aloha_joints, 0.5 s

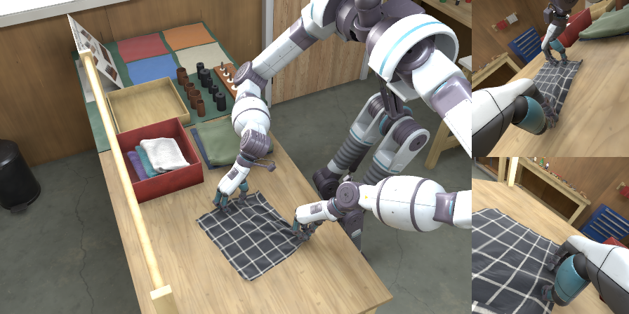R joints 58 25 -70 111 11 -79 63, 588 83 20, 0 3 -100, 98 21 0, 37, tips 22 29 153, 29 87 154, 6 87 154. L joints 70 85 -99 136 6 -36 68, 403 299 37, 2 -2 -100, -92 40 -2, 0, tips 21 -53 153, 33 -61 154, 5 -64 154. Torso joints 494. Base. Camera 868 1005 1221, -22 -67 -71, -94 35 -4
[1.214, 1.486, -1.723, 2.365, 0.111, -0.624, 1.185, 0.00, 0.021, -0.053, 0.153, 0.033, -0.061, 0.154, 0.005, -0.064, 0.154, 1.010, 0.439, -1.226, 1.940, 0.200, -1.382, 1.095, 0.31, 0.022, 0.029, 0.153, 0.029, 0.087, 0.154, 0.006, 0.087, 0.154, 0.494, 0.000, 0.000, 0.000]

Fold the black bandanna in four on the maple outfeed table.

[1.192, 1.468, -1.722, 2.362, 0.050, -0.660, 1.257, 0.00, 0.025, -0.079, 0.142, 0.029, -0.044, 0.147, 0.006, -0.056, 0.150, 1.008, 0.440, -1.228, 1.939, 0.195, -1.378, 1.097, 0.32, 0.021, 0.028, 0.153, 0.030, 0.086, 0.154, 0.006, 0.087, 0.154, 0.494, 0.000, 0.000, 0.000]
